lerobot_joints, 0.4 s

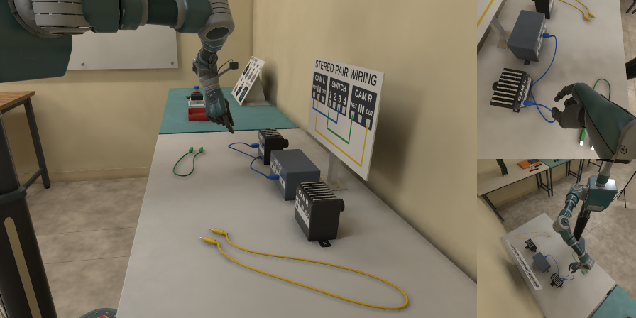R joints 89 15 -120 71 -96 77 35, 628 -99 133, 60 -4 -80, -70 -52 -49, 0, tips 18 53 120, 21 86 125, 5 40 64, -10 38 59, -21 38 54. Torso joints 802. Base. Camera -256 -862 463, 72 59 -37, 64 -77 0
{"j1.pos": 89.1, "j2.pos": 15.4, "j3.pos": -119.7, "j4.pos": 71.4, "j5.pos": -95.6, "j6.pos": 76.6, "j7.pos": 35.3, "grip.pos": 0, "thumb_x.pos": 18.5, "thumb_y.pos": 53.3, "thumb_z.pos": 119.6, "index_x.pos": 20.8, "index_y.pos": 86.2, "index_z.pos": 125.3, "middle_x.pos": 5.0, "middle_y.pos": 40.4, "middle_z.pos": 64.1, "ring_x.pos": -9.7, "ring_y.pos": 37.5, "ring_z.pos": 58.5, "little_x.pos": -21.3, "little_y.pos": 37.7, "little_z.pos": 54.3, "t1.pos": 802.1, "forward.pos": 0.0, "left.pos": 0.0, "turn_left.pos": 0.0}

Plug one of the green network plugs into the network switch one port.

{"j1.pos": 89.9, "j2.pos": 15.4, "j3.pos": -120.2, "j4.pos": 71.5, "j5.pos": -94.8, "j6.pos": 76.6, "j7.pos": 35.1, "grip.pos": 0, "thumb_x.pos": 18.4, "thumb_y.pos": 53.0, "thumb_z.pos": 119.7, "index_x.pos": 20.7, "index_y.pos": 87.1, "index_z.pos": 126.0, "middle_x.pos": 5.0, "middle_y.pos": 40.0, "middle_z.pos": 64.5, "ring_x.pos": -10.3, "ring_y.pos": 37.1, "ring_z.pos": 59.2, "little_x.pos": -20.4, "little_y.pos": 37.4, "little_z.pos": 54.9, "t1.pos": 788.9, "forward.pos": 0.1, "left.pos": -0.1, "turn_left.pos": 0.0}
